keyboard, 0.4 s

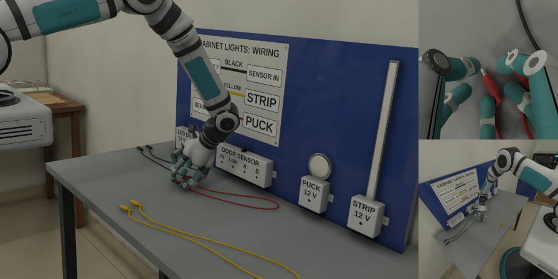R -60 477 1181, -48 84 25, 75 54 -38, 37, tips 0 -27 147, 26 -9 147, 16 21 146, -16 21 146, -26 -8 147. Base. Camera 1301, 2 29 96, 100 -5 0

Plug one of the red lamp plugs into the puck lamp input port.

> d3 f3 s2 x21 thumb 0 10 0 index -8 3 0 middle -5 -8 0 ring 6 -9 -1 little 12 4 0
